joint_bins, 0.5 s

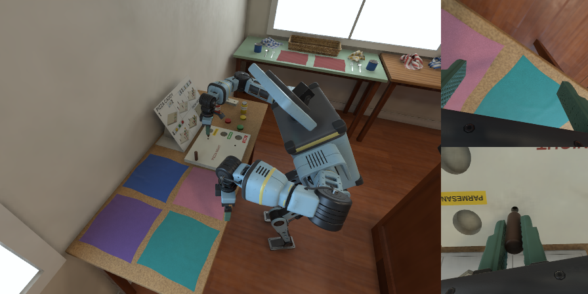R joints 134 38 -94 93 -82 92 -115, 557 -195 885, 0 0 -100, 16 99 0, 17. L joints 0 126 41 105 119 -84 35, 483 353 972, 0 0 -100, 0 100 0, 110. Torso joints 300. Base. Camera 546 836 1749, -5 -72 -69, -100 4 3

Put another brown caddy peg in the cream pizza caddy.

125 128 127 129 125 125 128 0 128 128 128 128 128 128 128 255 128 128 128 128
